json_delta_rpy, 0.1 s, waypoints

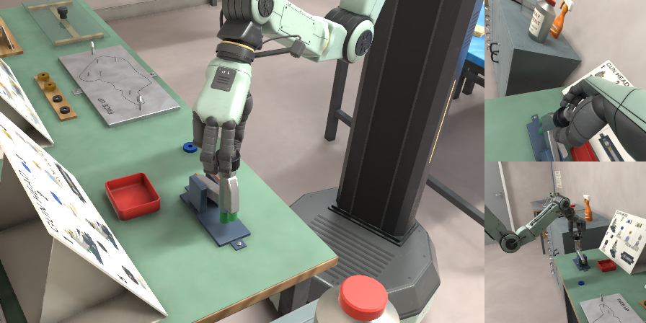R 692 8 173, -1 0 -100, 95 32 0, 48, tips 20 22 149, 31 90 150, 8 90 150, -13 48 79. Base. Camera 1302 503 747, -64 -48 -60, -63 77 5

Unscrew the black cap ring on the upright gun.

{"arm": {"position": {"x": 0.6, "y": 0.1, "z": -0.8}, "rotation": {"roll": -0.3, "pitch": -0.4, "yaw": -26.2}, "thumb": {"thumb_x": -0.8, "thumb_y": 0.2, "thumb_z": 0.1}, "index": {"index_x": 0.0, "index_y": -0.1, "index_z": 0.0}, "middle": {"middle_x": 0.0, "middle_y": -0.1, "middle_z": 0.0}, "ring": {"ring_x": 0.0, "ring_y": 0.0, "ring_z": 0.1}}, "base": {"forward": 0.9, "left": 0.0, "turn_left": 0.0}}
